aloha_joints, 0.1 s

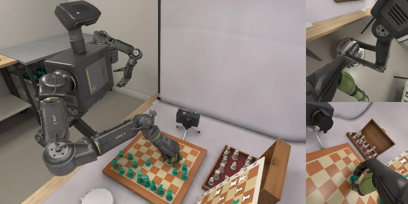R joints 66 48 -76 108 43 -68 57, 524 -172 796, 1 0 -100, 99 13 1, 25, tips 15 27 124, 23 67 125, 6 67 125, -10 40 66, -22 40 57. L joints 85 137 -107 137 111 -98 -20, -15 347 856, -85 -20 -48, -49 63 60, 96, tips 15 12 123, 21 -106 124, 4 -106 125, -13 -107 122, -28 -104 102. Torso joints 320. Base. Camera 659 -722 1453, -30 78 -55, 94 34 -1
[1.485, 2.384, -1.870, 2.388, 1.940, -1.715, -0.346, 1.00, 0.015, 0.012, 0.123, 0.021, -0.106, 0.124, 0.004, -0.106, 0.125, -0.013, -0.107, 0.122, -0.028, -0.104, 0.102, 1.156, 0.833, -1.331, 1.886, 0.749, -1.186, 0.991, 0.26, 0.015, 0.027, 0.124, 0.023, 0.067, 0.125, 0.006, 0.067, 0.125, -0.010, 0.040, 0.066, -0.022, 0.040, 0.057, 0.320, 0.000, 0.000, 0.000]

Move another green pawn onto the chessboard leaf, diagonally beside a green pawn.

[1.485, 2.384, -1.870, 2.388, 1.940, -1.715, -0.347, 1.00, 0.015, 0.012, 0.123, 0.021, -0.106, 0.124, 0.004, -0.106, 0.125, -0.013, -0.107, 0.122, -0.028, -0.104, 0.102, 1.169, 0.836, -1.324, 1.895, 0.764, -1.201, 0.986, 0.26, 0.015, 0.026, 0.124, 0.023, 0.067, 0.125, 0.006, 0.067, 0.125, -0.010, 0.040, 0.066, -0.021, 0.040, 0.058, 0.320, 0.000, 0.000, 0.000]
